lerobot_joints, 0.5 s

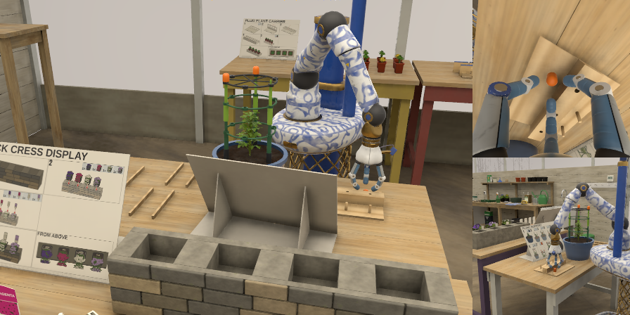R joints -42 43 20 111 -27 31 60, 287 369 54, 0 0 -100, 94 34 0, 45, tips 0 -30 146, 26 15 146, -26 15 147. Torso joints 482. Base. Camera 1744 838 769, -76 -53 -39, -57 82 0
{"j1.pos": -42.2, "j2.pos": 42.9, "j3.pos": 20.0, "j4.pos": 110.7, "j5.pos": -26.6, "j6.pos": 31.0, "j7.pos": 60.2, "grip.pos": 32, "thumb_x.pos": 0.0, "thumb_y.pos": -30.4, "thumb_z.pos": 146.4, "index_x.pos": 26.5, "index_y.pos": 15.2, "index_z.pos": 146.4, "middle_x.pos": -26.5, "middle_y.pos": 15.3, "middle_z.pos": 146.7, "t1.pos": 482.2, "forward.pos": 0.0, "left.pos": 0.0, "turn_left.pos": 0.0}

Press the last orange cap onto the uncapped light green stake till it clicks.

{"j1.pos": -44.2, "j2.pos": 47.4, "j3.pos": 17.5, "j4.pos": 109.3, "j5.pos": -28.1, "j6.pos": 27.6, "j7.pos": 61.5, "grip.pos": 19, "thumb_x.pos": 0.0, "thumb_y.pos": -22.5, "thumb_z.pos": 146.3, "index_x.pos": 18.5, "index_y.pos": 10.3, "index_z.pos": 146.6, "middle_x.pos": -18.0, "middle_y.pos": 10.3, "middle_z.pos": 146.5, "t1.pos": 482.0, "forward.pos": 0.0, "left.pos": 0.0, "turn_left.pos": 0.0}
